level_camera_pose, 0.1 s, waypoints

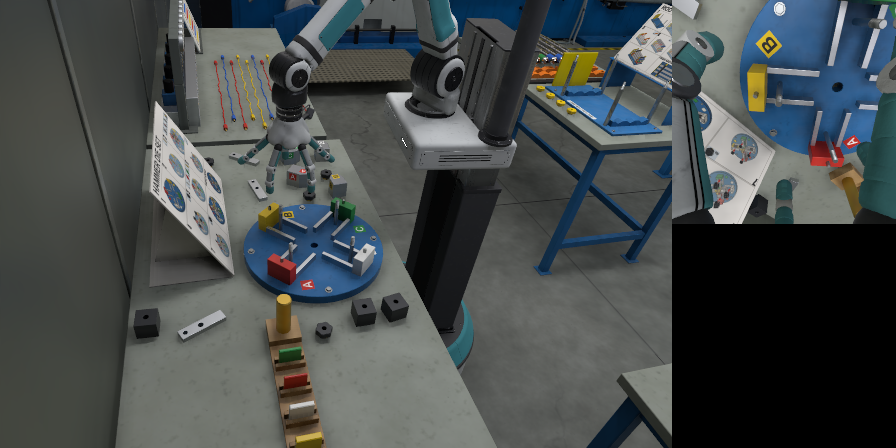R -67 640 999, 0 100 0, 16 0 -99, 147, tips 0 -81 147, 111 -36 131, 48 66 147, -48 66 147, -111 -36 131. Base. Camera 835, 5 62 78, 100 -8 0
R483660500500600500516500401147t500500500i500500500m500500500r500500500l500500500 B500500500

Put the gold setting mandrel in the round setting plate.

R484661486500600500516500401130t500508500i502499499m494492500r506492500l498499499
